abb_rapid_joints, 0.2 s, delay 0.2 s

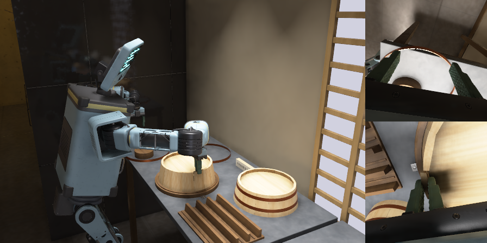R joints 110 52 -104 114 86 -86 -116, 424 -267 122, -1 -13 -99, 3 99 -13, 10. L joints 103 88 -94 108 -91 84 -68, 372 500 131, 0 -2 -100, 100 2 0, 88. Torso joints 484. Base. Camera -301 -1572 884, 42 85 -32, 89 -45 -1
T_ROB_R: MoveAbsJ [110.4,51.5,-104.5,114.2,85.8,-85.9,-115.7], vmax, fine, tool0;
T_ROB_R: g_MoveTo 9.5;
T_ROB_L: MoveAbsJ [103.0,87.5,-93.7,108.0,-91.1,84.0,-68.4], vmax, fine, tool0;
T_ROB_L: g_MoveTo 88.2;
Set_torso [483.7];
Set_base [0.0,0.0,0.0];

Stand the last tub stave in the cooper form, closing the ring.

T_ROB_R: MoveAbsJ [110.3,49.6,-105.0,113.8,85.0,-87.3,-114.1], vmax, fine, tool0;
T_ROB_R: g_MoveTo 0.0;
T_ROB_L: MoveAbsJ [103.0,87.5,-93.7,108.1,-91.1,84.0,-68.3], vmax, fine, tool0;
Set_base [0.1,0.0,0.0];
